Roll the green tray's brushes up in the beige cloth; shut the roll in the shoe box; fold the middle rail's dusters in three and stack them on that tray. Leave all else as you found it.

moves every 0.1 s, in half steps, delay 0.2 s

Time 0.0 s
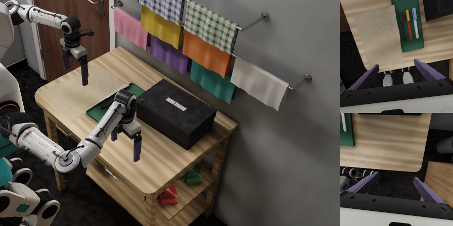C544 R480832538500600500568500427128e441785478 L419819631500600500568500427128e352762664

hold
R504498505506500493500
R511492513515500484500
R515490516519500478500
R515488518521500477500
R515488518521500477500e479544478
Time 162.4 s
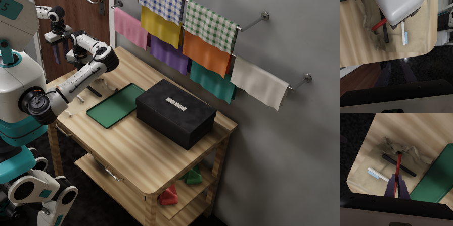C544 R420856660501600498596498474010e457768599 L391844690500600501431500428038e319788710

R480502493500464500500
R479502491500464500500
R478502491501464502500e497500503
R479502491501462502500e497500503
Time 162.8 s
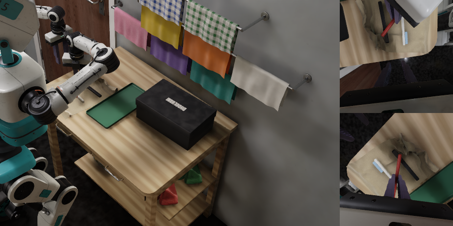C544 R415856658501600499600499502010e457769600 L391844690500600501431500428038e319788710

R479502491500462500500e497502503
R479502491500464500500e499504503
R479502491501464502500e499504503
R479502491501464502500
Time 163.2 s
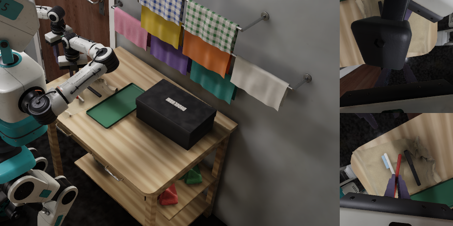C544 R410857656501600499595499530010e457770601 L391844690500600501431500428038e319789710

R479502491501462502500
R480502493500462500500
R480502493500464500500
R479504491500466500500
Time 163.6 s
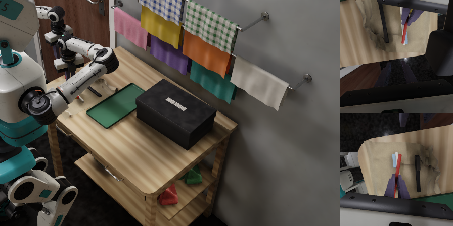C544 R406857654500600500583500555010e457771601 L391844690500600501431500428038e319789710

R487514494500478500500
R497524497
R500530500
R500530500e500510504
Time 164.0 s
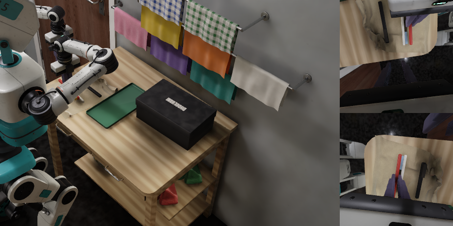C544 R403860652500600500573500569010e456773603 L391844690500600501431500428038e319789710

R500530500e500508504
R500528500
R500518500
hold
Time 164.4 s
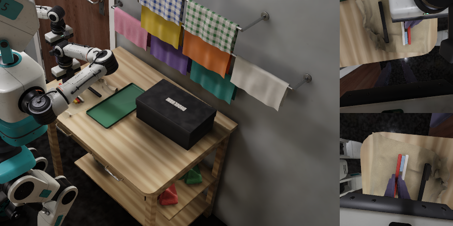C544 R403866652500600500573500568010e456776604 L391844690500600501431500428038e319788710

hold
R500500500500500500508
R500500500500500500510
R498500501500500500506
R497498499
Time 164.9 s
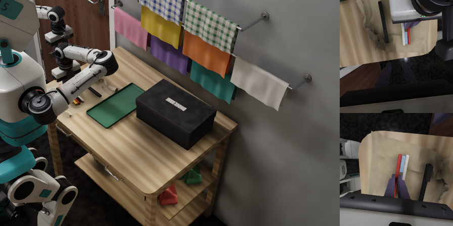C544 R403867652500600500573500568019e456776604 L391844690500600501431500428038e319788710

R497484499
R500468500
R500460500
R504462500500500500504
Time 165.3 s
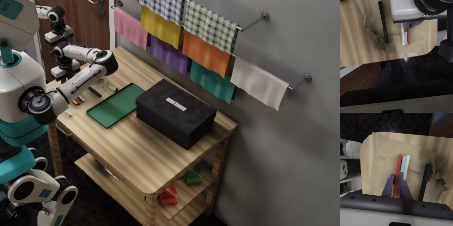C544 R403864652500600500573500568016e456775604 L391844690500600501431500428038e319788710

R524476512500498500500
R543492524500494500507
R554500531500494500500e511504489
R556500530500494500504
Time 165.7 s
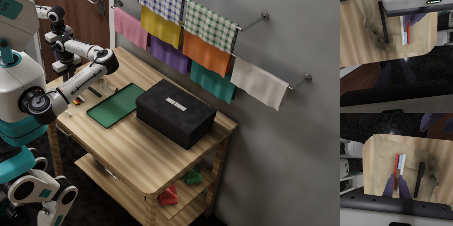C544 R408858655500600500572500570023e458773601 L391844690500600501431501428038e319788710

R554498531500494500500
R554500531502494499504
R556500530502494499500
R551500528500494500500
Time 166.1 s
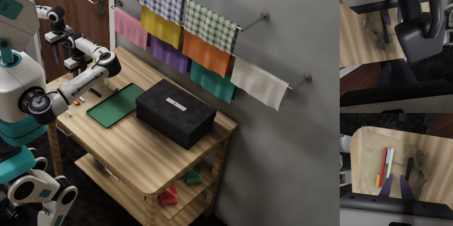C544 R420858662499600500568500573031e460775600 L391844690500600501431501428038e319788710

R530500518
hold
hold
hold
